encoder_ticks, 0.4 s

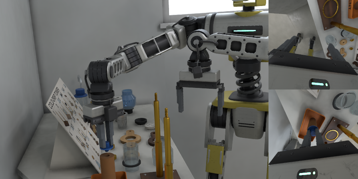R joints 70 34 -62 56 67 -94 -52, 577 -304 924, 1 0 -100, -94 35 -1, 16. L joints 83 1 -82 85 82 -98 84, 396 -76 988, 0 0 -100, 0 -100 0, 110. Torso joints 443. Base. Camera 1346 215 1307, -85 -46 -24, -46 89 -6
2848,2433,1343,2686,2812,980,1457,16,2988,2054,1119,3020,2980,937,3002,110,443,0,0,2048

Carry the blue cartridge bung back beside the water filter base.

2782,2642,1363,2979,2884,951,1540,0,2988,2054,1120,3020,2981,937,3003,110,443,0,0,2048
